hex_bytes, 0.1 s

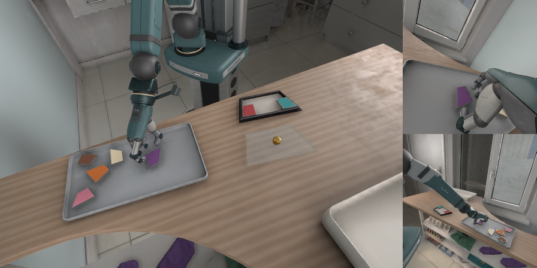R -189 509 344, 11 96 -25, -41 -18 -90, 32, tips 16 14 108, 16 79 109, 6 43 74. Base. Camera 530, -7 78 62, 100 9 0

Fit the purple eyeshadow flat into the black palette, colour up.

80780E8058097406D7AA3800800800800800800800800800800800800
